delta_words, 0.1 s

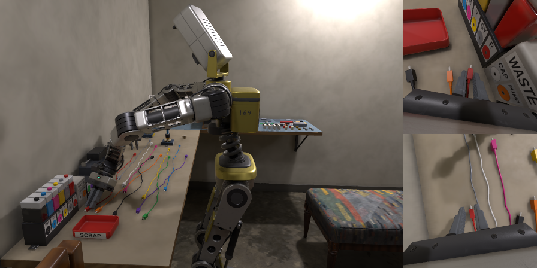R -402 528 1662, 1 91 42, 100 0 -4, 21. L -432 561 1015, -34 76 -55, -85 -1 53, 15. Base. Camera 579, 0 26 97, 100 -1 0

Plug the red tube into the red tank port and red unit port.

R right 0 L left 2 near 3 tipaway 0 close 15 B500500500
